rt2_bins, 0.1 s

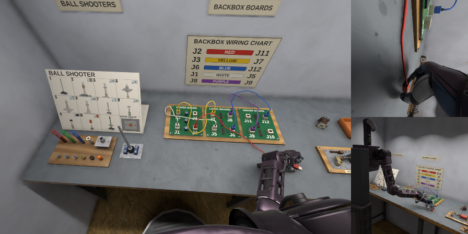R 255 -578 830, -51 -60 -62, 77 -64 -1, 16, tips 12 19 104, 13 60 106, 5 36 62, -8 34 56, -18 33 50. Base. Camera 122 -17 1526, 58 -11 -81, -19 -98 0

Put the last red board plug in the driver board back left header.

0 128 128 128 128 128 128 220 128 132 128 128 124 128 128 128 128 128 128 128 128 128 128 128 128 128
